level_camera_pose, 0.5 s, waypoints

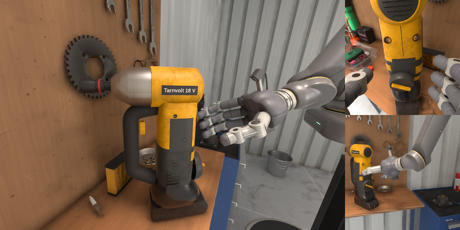R 113 142 350, -91 36 -22, -18 12 98, 99, tips 0 -63 176, 30 60 178, 0 60 178, -30 60 178. Camera 366, 1 30 95, 100 -4 0
R528535338409536478482512598099t500500500i500500500m500500500r500500500

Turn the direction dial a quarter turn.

R528552337403500477478526594099r500501500
